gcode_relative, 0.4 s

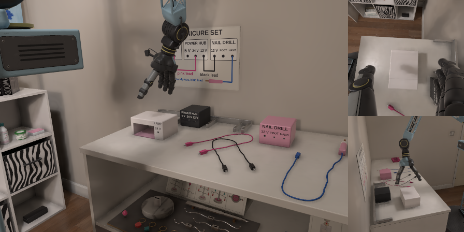R 695 235 198, -9 41 -91, 98 20 -1, 152, tips 0 -93 176, 30 90 178, 0 90 178, -30 90 178. Base. Camera -128 -655 420, 70 66 -27, 68 -73 -4

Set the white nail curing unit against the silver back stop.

G91 G1 X-0.3 Y0.3 Z-33.5
